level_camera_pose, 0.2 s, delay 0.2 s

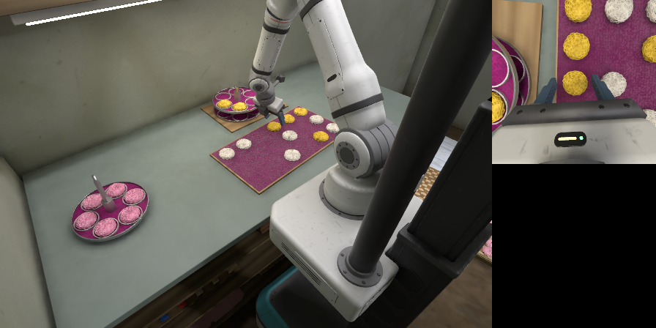R 91 618 956, 28 91 31, 74 0 -67, 69. Base. Camera 1469, -3 67 74, 100 4 0
R523654489528591531574500433069 B500500500

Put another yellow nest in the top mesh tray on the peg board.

R523660489527591532574501433063
